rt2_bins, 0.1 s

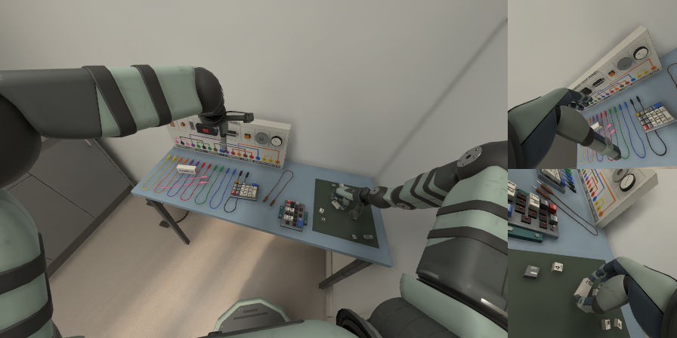R 470 -414 53, 1 0 -100, 96 27 1, 19, tips 13 17 105, 13 61 105, 5 36 57, -8 34 52. L 571 26 361, 0 0 -100, -100 0 0, 81, tips 13 10 103, 18 -89 104, 3 -89 105, -11 -90 102. Base. Camera 133 -12 685, 67 -9 -73, -13 -99 0

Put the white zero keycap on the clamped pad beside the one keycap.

0 126 139 130 128 128 139 240 128 128 128 128 128 128 128 128 128 128 128 128 128 128 128 128 128 128 0 128 128 128 128 128 128 128 128 128 128 128 128 128 128 128
